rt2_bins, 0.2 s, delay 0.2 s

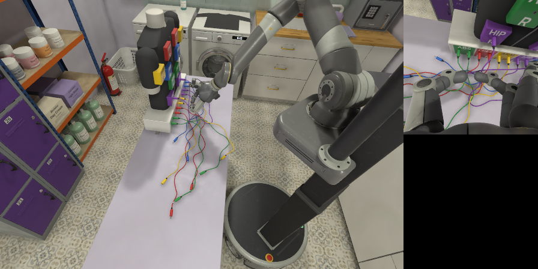R 584 241 164, 46 42 -78, 76 -64 10, 13, tips 0 -19 158, 30 122 160, 0 17 160, -30 124 157. Base. Camera -99 689 887, 51 -39 -76, -58 -82 3

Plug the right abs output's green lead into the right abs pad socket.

0 91 146 120 126 126 143 234 128 128 128 128 128 128 128 128 128 128 128 128 128 128 128
